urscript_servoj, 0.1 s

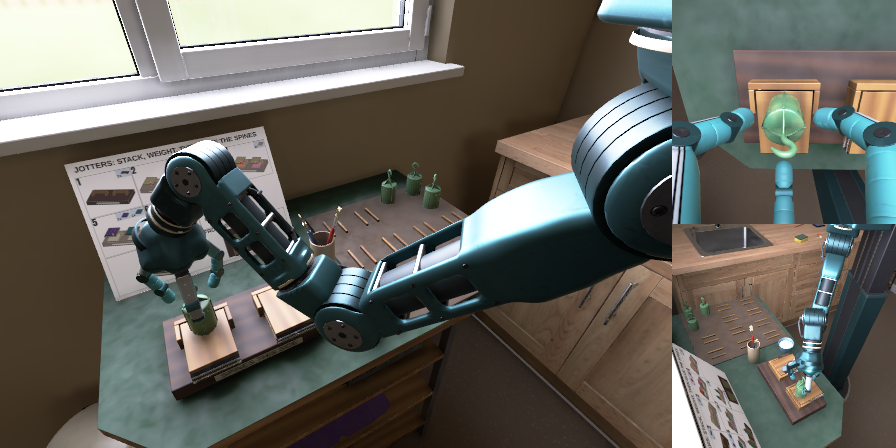R joints -62 38 101 12 -99 167, 304 458 137, 2 2 -100, -17 -99 -3, 63, tips 0 -40 152, 35 20 152, -34 20 152. Torso joints 603. Base. Camera -103 266 551, 80 -10 -59, -14 -99 -2
servoj([-1.0748, 0.6645, 1.7699, 0.2046, -1.7292, 2.9139])
rq_move(146)
set_thumb([0.000, -0.040, 0.152])
set_index([0.035, 0.020, 0.152])
set_middle([-0.034, 0.020, 0.152])
set_torso([0.603])
set_base([0.000, 0.000, 0.0000])

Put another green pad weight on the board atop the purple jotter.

servoj([-1.0533, 0.7413, 1.8053, 0.2008, -1.8375, 2.9454])
rq_move(145)
set_thumb([0.000, -0.041, 0.152])
set_middle([-0.035, 0.019, 0.152])
set_base([0.000, 0.000, -0.0005])
